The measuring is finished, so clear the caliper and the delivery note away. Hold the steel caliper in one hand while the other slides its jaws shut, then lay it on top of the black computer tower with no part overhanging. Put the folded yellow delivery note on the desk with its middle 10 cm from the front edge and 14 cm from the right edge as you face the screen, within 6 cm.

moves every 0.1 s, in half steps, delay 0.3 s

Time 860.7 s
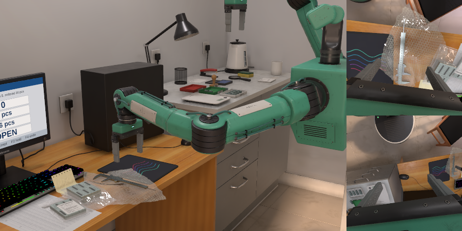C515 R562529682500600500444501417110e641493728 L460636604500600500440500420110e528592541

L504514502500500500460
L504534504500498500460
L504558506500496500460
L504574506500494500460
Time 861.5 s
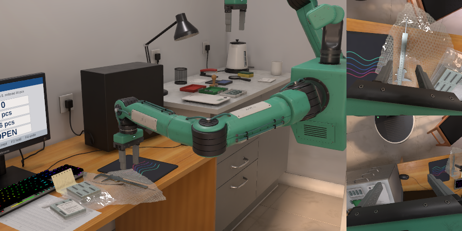C515 R562529682500600500444501417110e641493728 L461648605501600500442500418046e528595541

L502524501500500500500
L502518501
hold
hold
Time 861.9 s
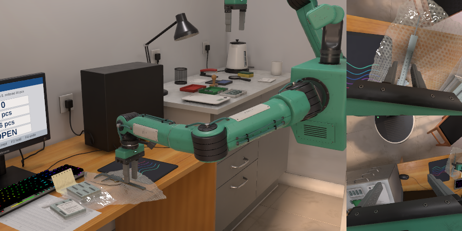C515 R562529682500600500444501417110e641493728 L461660605500600500444500417032e529599541

L503498499
hold
hold
L502498501500500500468
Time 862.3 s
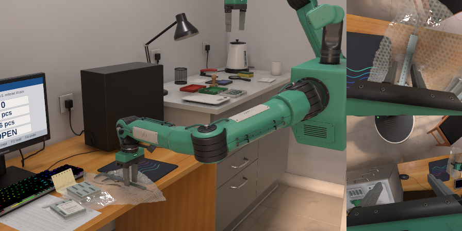C515 R562529682500600500444501417110e641493728 L461663606500600500444500417032e529600542

hold
hold
hold
hold
